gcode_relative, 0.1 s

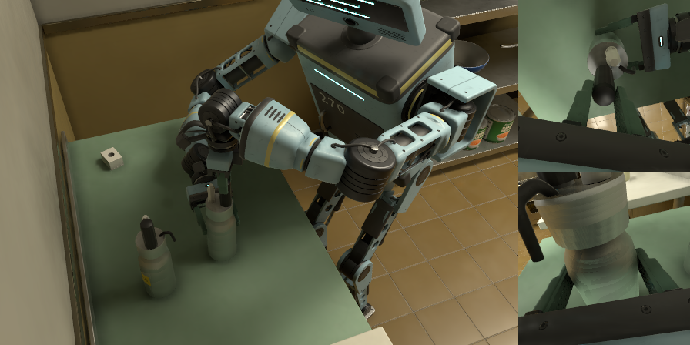R 533 -8 105, 32 92 -22, 94 -33 1, 75. L 523 8 262, 0 0 -100, -75 -66 0, 28. Base. Camera 988 685 1096, -46 -55 -70, -77 64 0

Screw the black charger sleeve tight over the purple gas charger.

T1 G91 G1 X0.0 Y0.0 Z0.0 A0.0 B0.0 C0.0 S63.3
T2 G91 G1 X0.0 Y0.0 Z0.0 A-0.1 B-0.1 C-0.2 S17.8
